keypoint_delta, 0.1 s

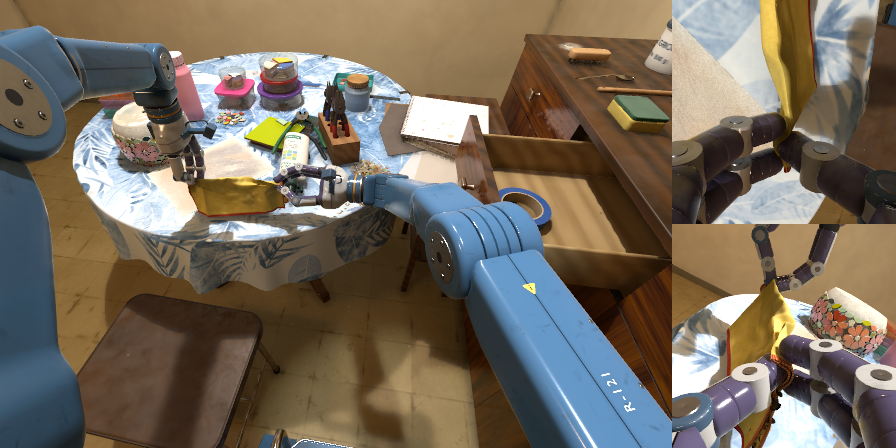R -118 460 531, -98 7 18, 12 -52 85, 0, tips 0 -6 147, 12 5 148, -12 6 148. L -313 449 539, -1 100 1, -3 1 -100, 0, tips 0 5 143, 12 -7 146, -12 -7 145. Head 9 47. Camera 1320, 0 74 67, 100 0 0

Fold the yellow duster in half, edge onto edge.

R500500500t500520490i500485493m500485493 L500500500500500500500500500t500492496i500509496m500508497 E499500
